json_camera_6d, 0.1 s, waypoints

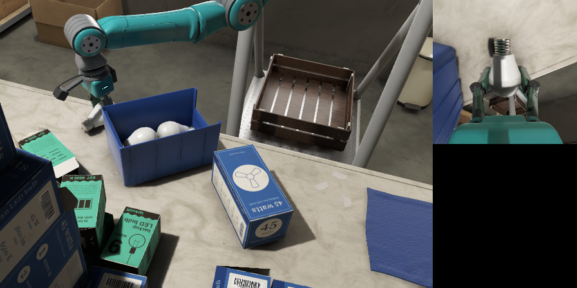R -289 -78 1072, -1 69 73, -70 -53 49, 56. Camera 713, 8 -74 -67
{"arm": {"position": [-0.289, -0.078, 1.072], "rotation": [-0.716, 0.503, -0.483, -0.698, -0.526, 0.487], "gripper": 0.056}}

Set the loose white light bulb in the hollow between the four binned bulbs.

{"arm": {"position": [-0.290, -0.122, 1.035], "rotation": [-0.571, 0.572, -0.589, -0.820, -0.433, 0.374], "gripper": 0.045}}
